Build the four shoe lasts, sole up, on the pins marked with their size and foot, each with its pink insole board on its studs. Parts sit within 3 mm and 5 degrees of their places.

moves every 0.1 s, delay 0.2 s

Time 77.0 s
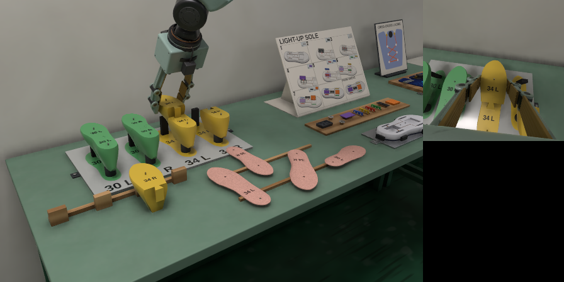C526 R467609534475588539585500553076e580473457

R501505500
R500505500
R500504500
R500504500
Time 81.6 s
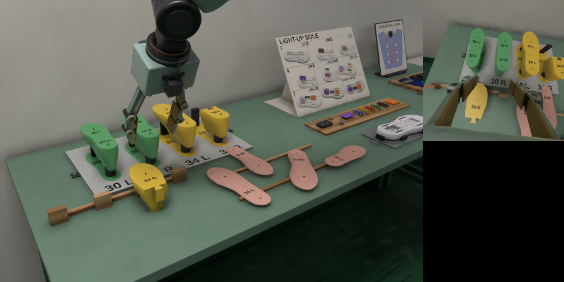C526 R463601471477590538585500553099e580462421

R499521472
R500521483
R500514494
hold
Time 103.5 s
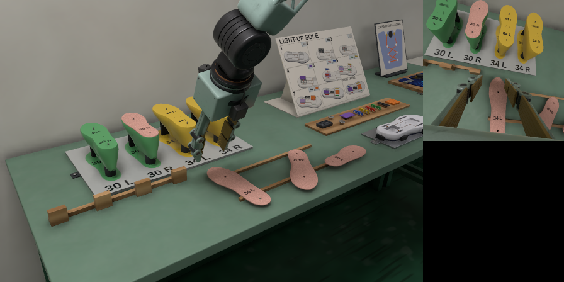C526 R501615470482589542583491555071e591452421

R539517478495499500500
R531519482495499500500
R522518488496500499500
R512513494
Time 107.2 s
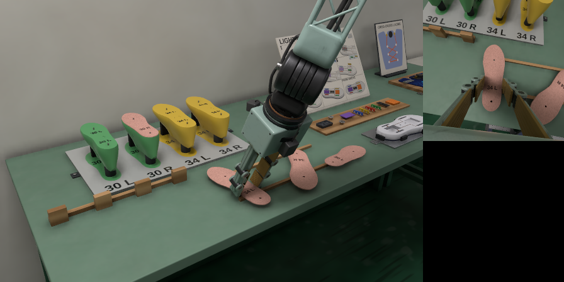C526 R522633457477591533582500557055e595448419

R481460525501502499500
R474470535501503499500
R468482543501504500500
R466488545502504501500
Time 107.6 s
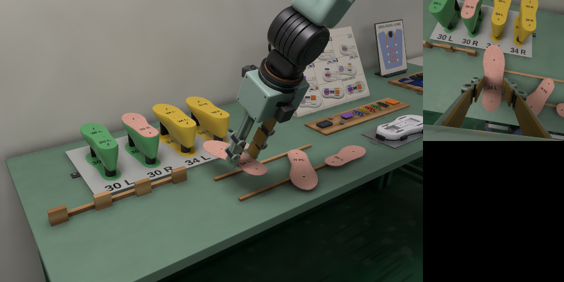C526 R518612462477591535583499556055e607440420

R466492547502503501500
R466494547502503501500
R466494547
R465494547502502502500
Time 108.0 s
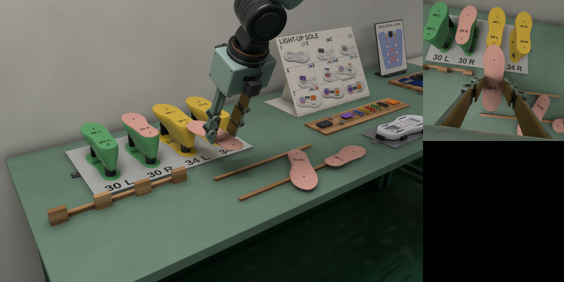C526 R507606478481592535585498552055e602445428

R466494547502502502500
R467495545501502502500
R468497544501501503500
R471501541501500503500
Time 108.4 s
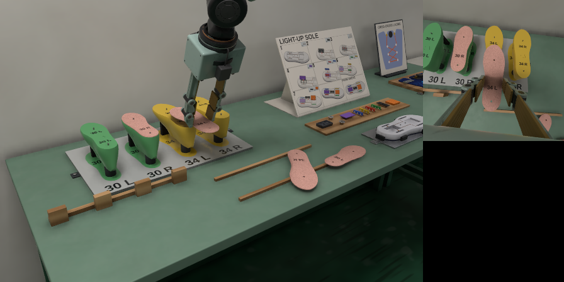C526 R493603497483592535587498549055e594453438

R477506533501500503500
R483510524
R492509513
R498504505
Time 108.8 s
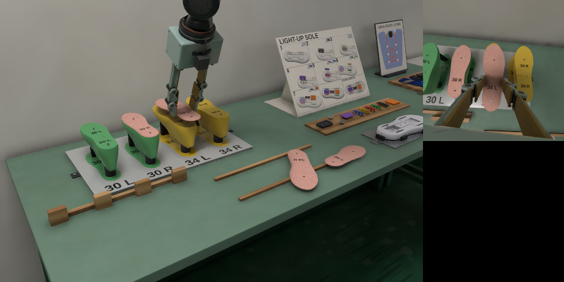C526 R479603516482593533588500548055e587463448

hold
hold
hold
hold
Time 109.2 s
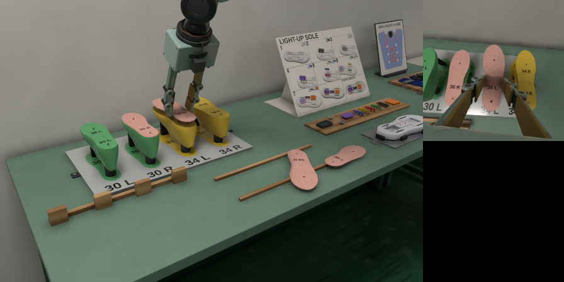C526 R477605519480592535588501548055e585465450

R499501500
R499503501
R499505501
R500505501
R500505500
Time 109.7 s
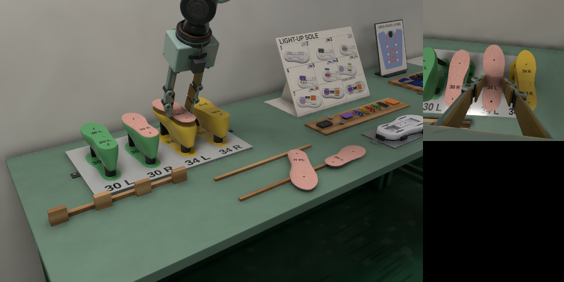C526 R477606519481592535588500548055e585465450

R500504500
R500505500
R500504500
R500504500
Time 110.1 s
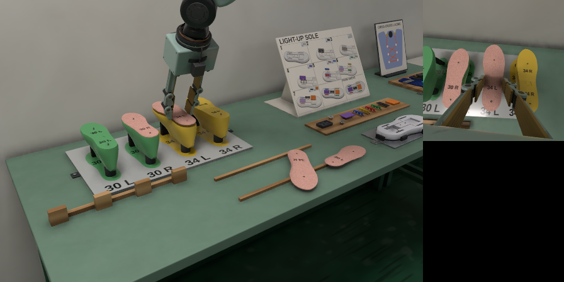C526 R477608519481592535588500548055e584466450

R500500500
hold
hold
hold
hold
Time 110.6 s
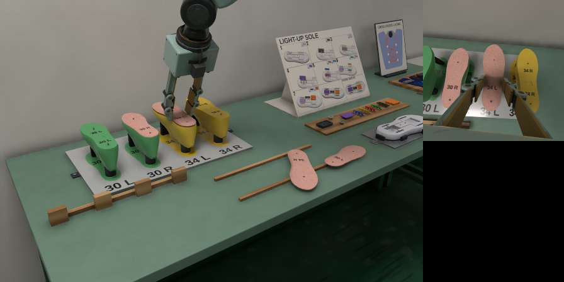C526 R477608519480592535588500548055e584466450

hold
R500500500500500500515
hold
hold
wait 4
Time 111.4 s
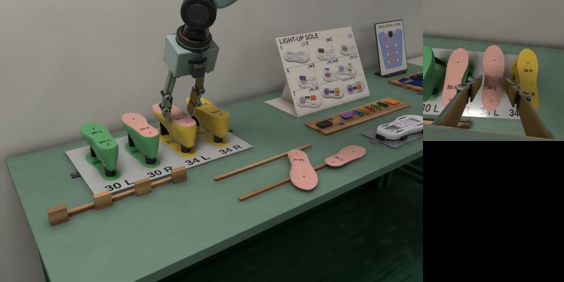C526 R477608519480592535588500548071e584466450

hold
R506491498500495497500
R514482496500488494500
R524482493499481490500
R531492491499475487500
R534500490498471486500
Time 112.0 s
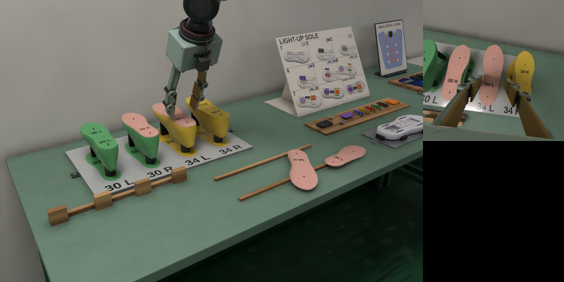C526 R479605519481592534584497555071e587464450

R536502490497470486500
R536505490496470487500
R536507489496470488500
R536506489495469488500
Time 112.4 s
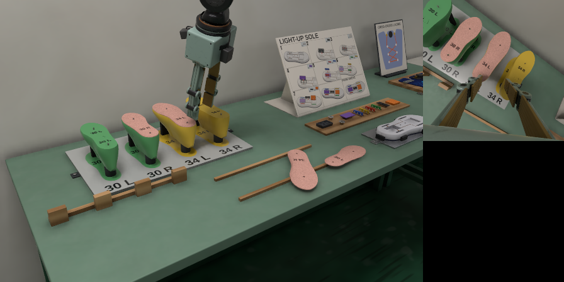C526 R495603514487596525549485586071e594457450

R536507490494469489500
R536508490493470490500
R536507489493470491500
R536507490493469493500
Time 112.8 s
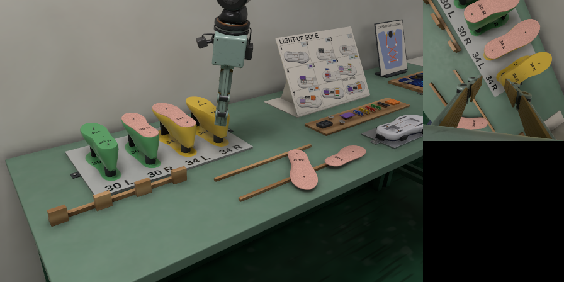C526 R510606509492599514503486599071e600453452

R536507490492469494500
R536507489491470495500
R536507489491470496500
R536506490491470498500
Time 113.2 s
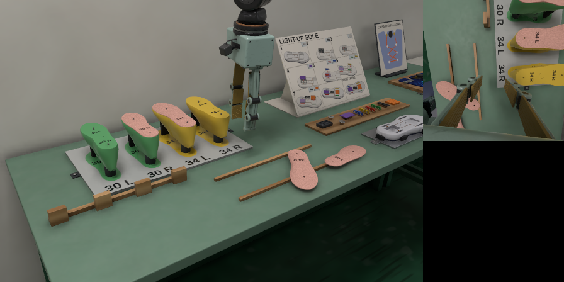C526 R525609504497600502458496591071e606450454

R536507490490470499500
R535507490490471500500
R535508490489471501500
R536509489489472503500
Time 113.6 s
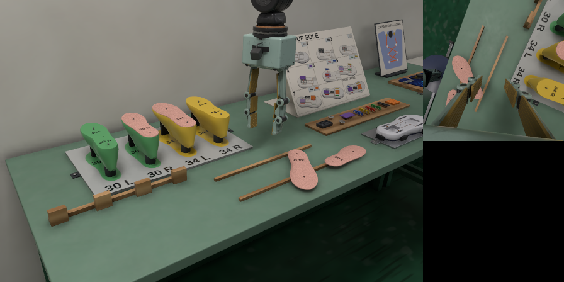C526 R538611500499600491427505568071e611448458

R535511490489473504500
R535515490490473505500
R533520491490475506500
R525524493492481505500
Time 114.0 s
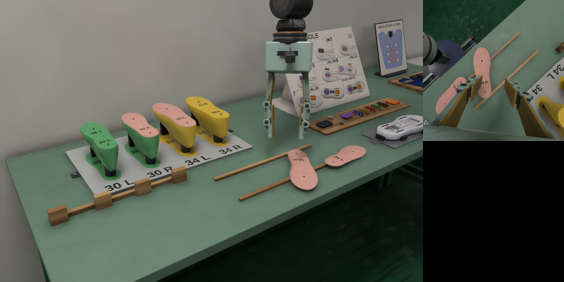C526 R553615495500597477405507531071e616447464

R516525495494488503500
R507517497
hold
R500499500
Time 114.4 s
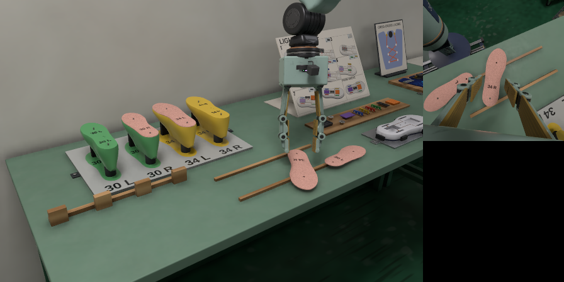C526 R564625492500594466400501501071e617451471

hold
R500502500500500500500
R500509501500500501500
R501517502500500502500
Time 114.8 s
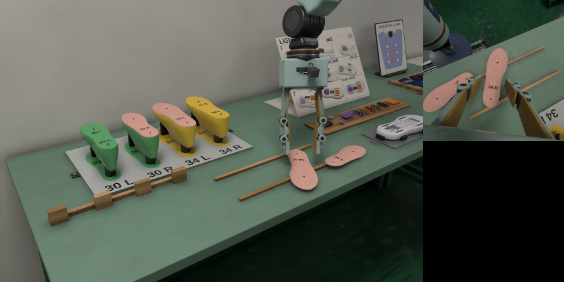C526 R564626492501594466400501501071e616452473

R501518501
R501514500
R500508499500500500500
hold
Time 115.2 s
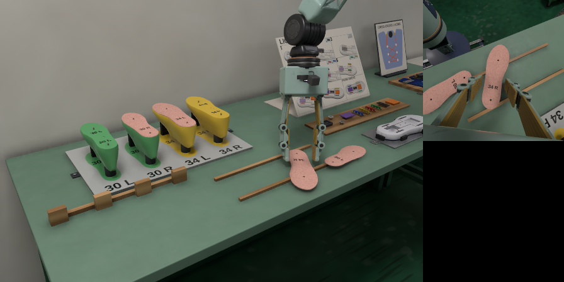C526 R564632492499594466400499501071e614455475

hold
R500499500500500500477
hold
hold
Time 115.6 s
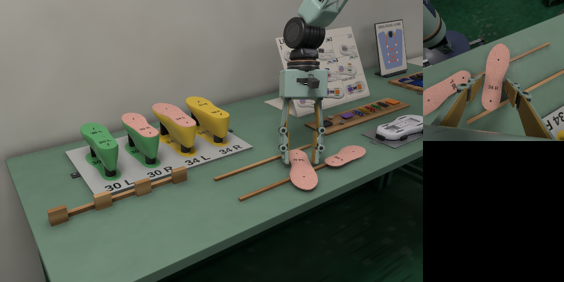C526 R564633492499594466400500501071e613456476

hold
hold
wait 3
R500485500
R500469500
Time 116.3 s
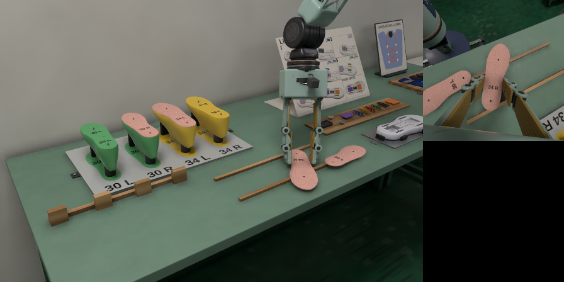C526 R564633492499594466400500501055e613456476

R501454500
R499450501500501499500
R494449504501506497500
R487454509503513495500
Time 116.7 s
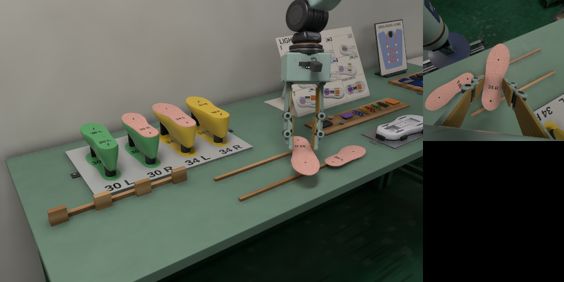C526 R564619492499594467400499502055e619449471

R480466513506520493500
R475477516508525493500
R472487517509528494500
R472492518509529495500
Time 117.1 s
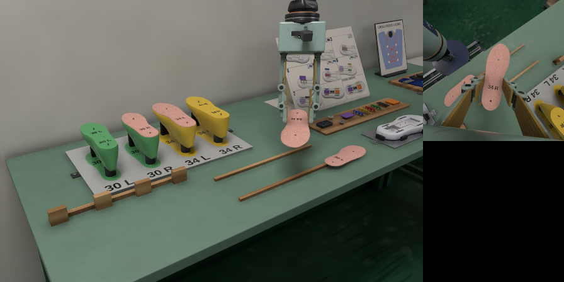C526 R558601496499596473403506524055e626442462

R472496518509530497500
R472499519509530498500
R472499518509531499500
R471500518509531500500
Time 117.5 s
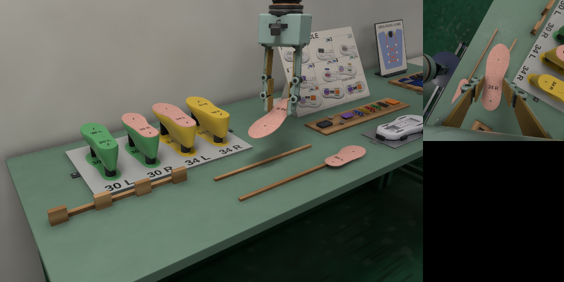C526 R548598503499599484419509559055e622442459

R471500518509532502500
R471500518508532503500
R472499518507531504500
R472500519507531505500
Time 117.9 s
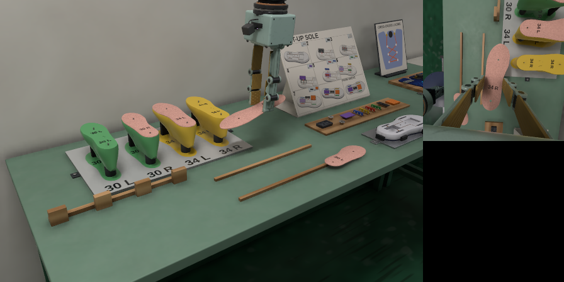C526 R535598512496600498460500592055e617444458

R472500518506532506500
R471500518506532507500
R472500518505531508500
R472501518504531509500
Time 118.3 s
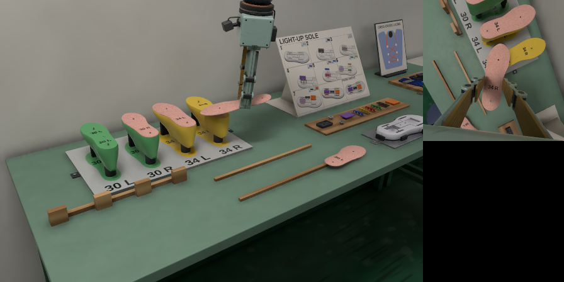C526 R524598520492599509506492599055e612447458

R472502518504531511500
R471503518503531511500
R472506517503530512500
R473511517502528512500
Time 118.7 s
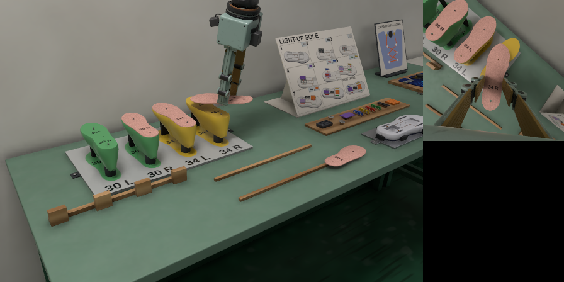C526 R512598528486597519550490586055e607451458

R479516513502522510500
R486518509501515508500
R493513505501507505500
hold
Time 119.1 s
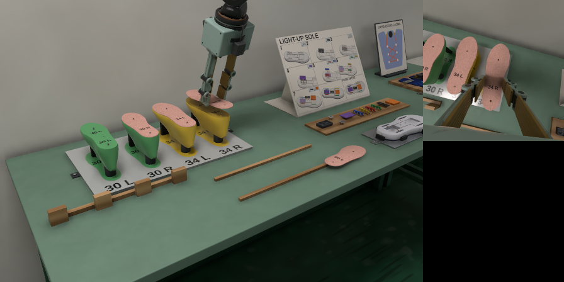C526 R502603534482595526579498561055e601456460

R501501500
hold
hold
hold
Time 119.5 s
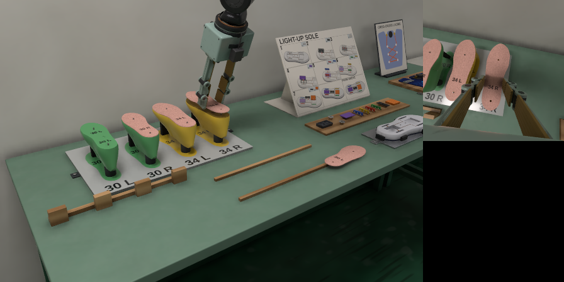C526 R501605535480594528581500558055e600457461

R499501500
R499503500
R499504500
R500505500
R500505500
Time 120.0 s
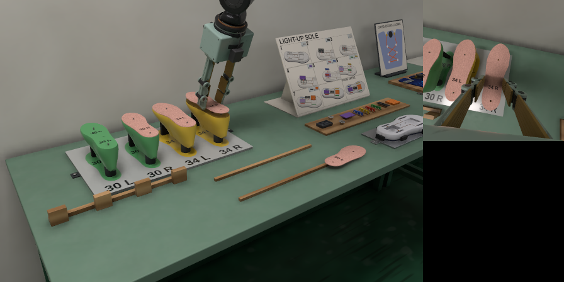C526 R501606535480594528581500558055e599457461

R500505500
R500505500
R501505500
R500504500
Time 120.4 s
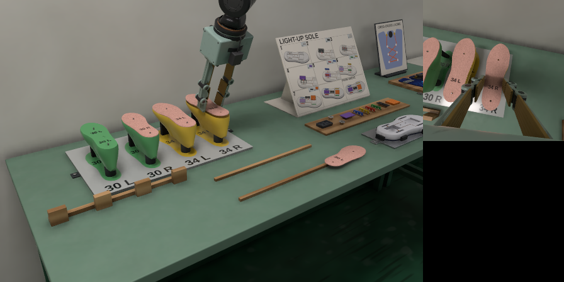C526 R501608535480594528581500558055e599458461

R500500500
hold
R500500500
hold
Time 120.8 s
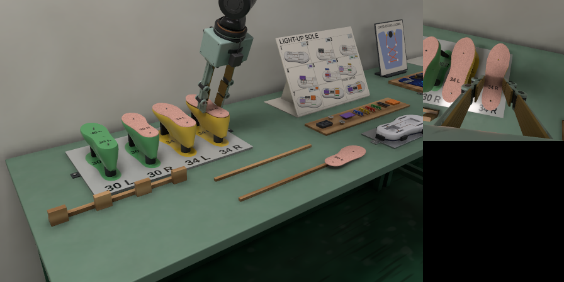C526 R501608535480594528581500558055e598459461

hold
hold
R500500500500500500515
hold
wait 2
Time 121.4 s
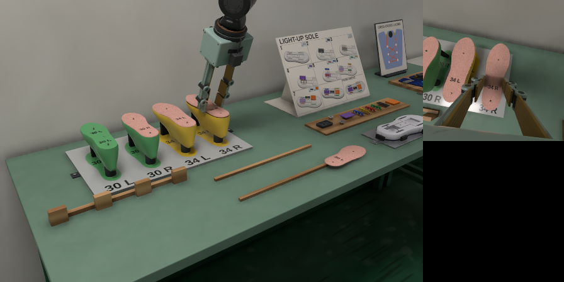C526 R501608535480594528581500558055e598459462

hold
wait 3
R507489497499503500494
R516481494498508500500
R532482487497515500500
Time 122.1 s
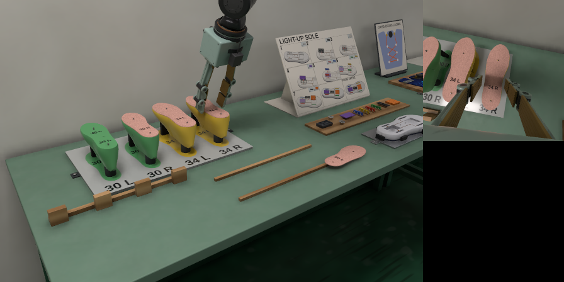C526 R501608535480594528581500558071e598459462

R544495483496521499500
R552504480496524498500
R553509480496525498500
R553513479497525497500
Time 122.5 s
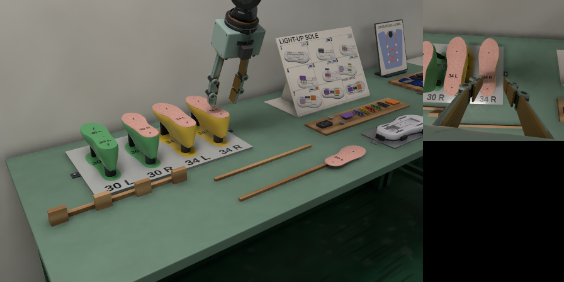C526 R513603530485595528591503541065e606451457

R553513479497526497500
R553513479498526497500
R554513480498525497500
R553513480499525497500
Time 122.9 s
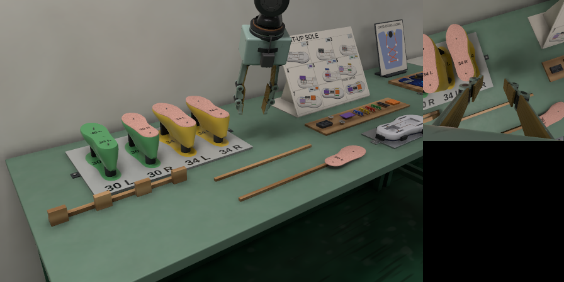C526 R535607521495596528600504506065e612445453

R553513480499525497500
R553514479500525497500
R554514479501525497500
R553513479502524497500
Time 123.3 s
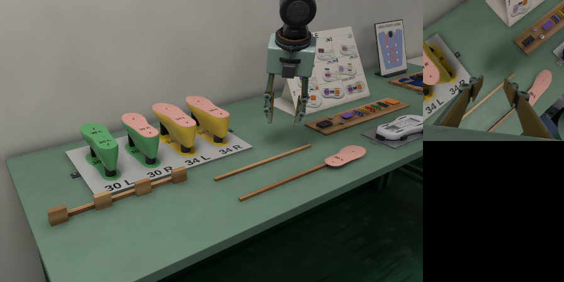C526 R557612512505596527595503470065e618441449

R552513480502524496500
R550514481502523496500
R547516482502521496500
R538518485502517497500
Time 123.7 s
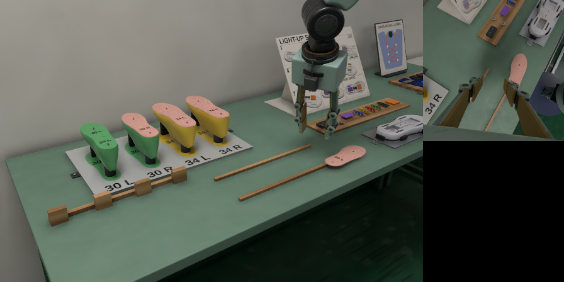C526 R578618503515595526580504440065e621438447

R527518490501513497500
R515512494
hold
R501500499500501499500
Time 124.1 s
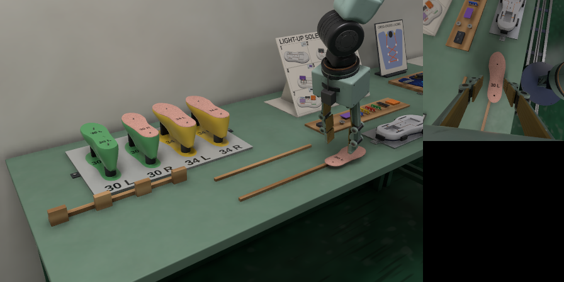C526 R594625497524594525562505422065e619440448

hold
hold
R500509501498500499500
R500517502497500498500
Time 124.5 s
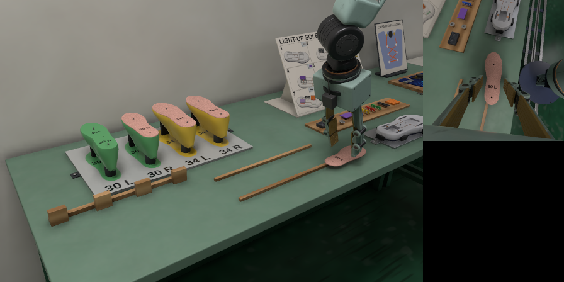C526 R596626496526594524560504420065e618440449

R500519502
R500514500
R500507499
R500503500500499500500
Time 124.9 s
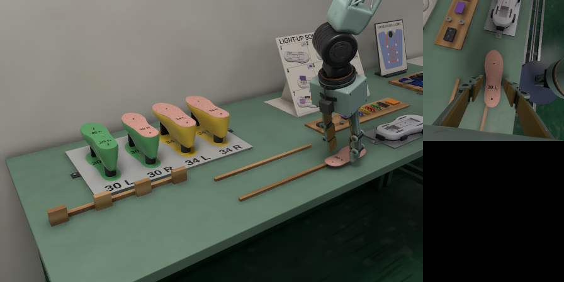C526 R596631497528594521560500420065e614444453

hold
R500500500500500500477
hold
hold
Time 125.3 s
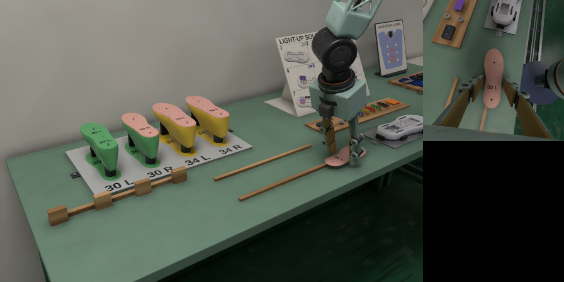C526 R596633497528594522561500421065e612446454

hold
hold
hold
hold
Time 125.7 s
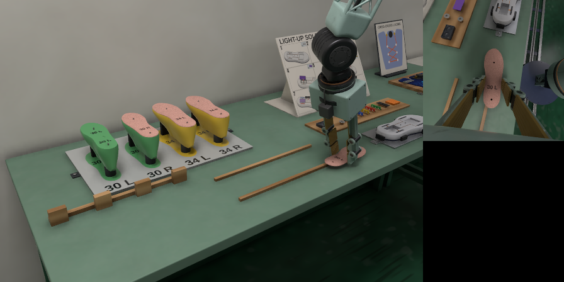C526 R596633497528594522561500420049e612446454

R500500500500500500490
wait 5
R500484500
R499467500
R498453500500499499500
R493451500500497499500
R479454498499494499500
R465462497499490499500
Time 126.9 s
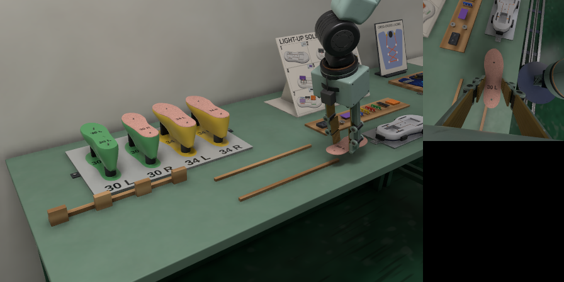C526 R595621497527594522561501421049e621439448

R452477497499487498500
R446488496499485498500
R443496496499484500500
R443498495498484501500
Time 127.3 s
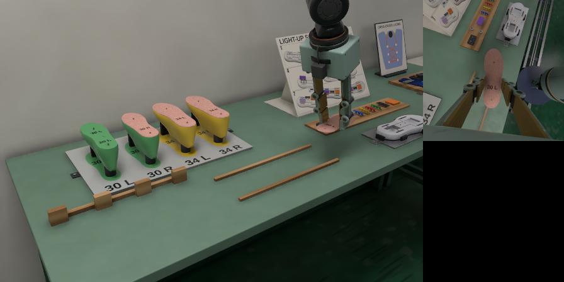C526 R582605496525594524571499430049e626434440

R442499495499484501500
R442500495499484501500
R442500496499485502500
R442500496499485502500
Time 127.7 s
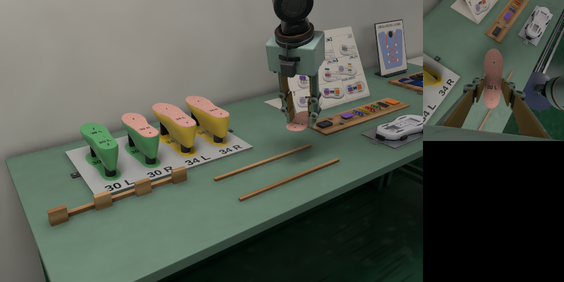C526 R559603494522594527585495447049e615439438

R442500495499485502500
R442500495500485502500
R443499496500485502500
R442500495500486502500
